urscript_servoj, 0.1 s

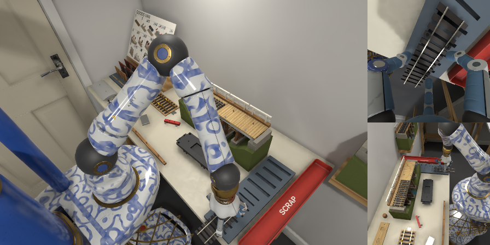R joints 18 45 -52 128 63 37 -16, 225 -324 44, -1 -4 -100, -18 -98 4, 76, tips 0 -46 146, 40 23 146, -40 23 147. Torso joints 573. Base. Camera -23 -452 778, 49 51 -71, 64 -76 -10
servoj([0.3071, 0.7837, -0.9108, 2.2301, 1.0977, 0.6421, -0.2789])
rq_move(118)
set_thumb([0.000, -0.046, 0.146])
set_index([0.040, 0.023, 0.146])
set_middle([-0.040, 0.023, 0.147])
set_torso([0.573])
set_base([0.000, 0.000, 0.0000])

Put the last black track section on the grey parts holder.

servoj([0.2160, 0.7210, -0.9845, 2.2426, 1.0000, 0.6764, -0.2173])
